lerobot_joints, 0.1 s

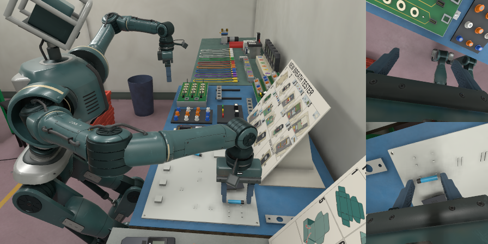R joints 98 47 -107 71 -81 82 -58, 557 -350 19, 0 0 -100, -98 17 0, 55. L joints -26 117 34 112 114 -86 35, 387 343 145, 0 0 -100, 0 -100 0, 110. Torso joints 270. Base. Camera 404 -881 567, 3 87 -49, 100 -6 -5
{"right_j1.pos": 98.3, "right_j2.pos": 47.2, "right_j3.pos": -106.9, "right_j4.pos": 70.8, "right_j5.pos": -81.2, "right_j6.pos": 81.6, "right_j7.pos": -57.8, "right_grip.pos": 50, "left_j1.pos": -26.3, "left_j2.pos": 117.0, "left_j3.pos": 34.2, "left_j4.pos": 112.2, "left_j5.pos": 114.2, "left_j6.pos": -85.6, "left_j7.pos": 35.2, "left_grip.pos": 100, "t1.pos": 270.0, "forward.pos": 0.0, "left.pos": 0.0, "turn_left.pos": 0.0}

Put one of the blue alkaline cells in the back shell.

{"right_j1.pos": 98.3, "right_j2.pos": 47.2, "right_j3.pos": -106.9, "right_j4.pos": 70.8, "right_j5.pos": -81.2, "right_j6.pos": 81.6, "right_j7.pos": -57.8, "right_grip.pos": 36, "left_j1.pos": -26.3, "left_j2.pos": 117.0, "left_j3.pos": 34.2, "left_j4.pos": 112.2, "left_j5.pos": 114.2, "left_j6.pos": -85.6, "left_j7.pos": 35.2, "left_grip.pos": 100, "t1.pos": 270.0, "forward.pos": 0.2, "left.pos": 0.1, "turn_left.pos": 0.0}
